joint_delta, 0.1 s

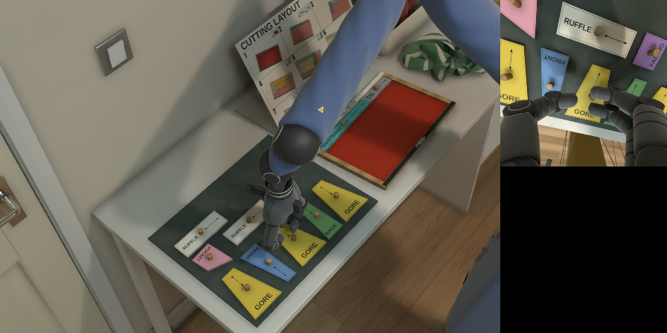R joints 128 -4 -109 108 -60 29 -79, 556 233 53, 3 -4 -100, 22 -98 4, 18, tips 0 -21 159, 15 20 160, -15 19 160. Torso joints 444. Camera -47 860 1313, 48 -44 -76, -75 -66 -9

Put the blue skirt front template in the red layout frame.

R498463506470507502474501i500500500m500499500
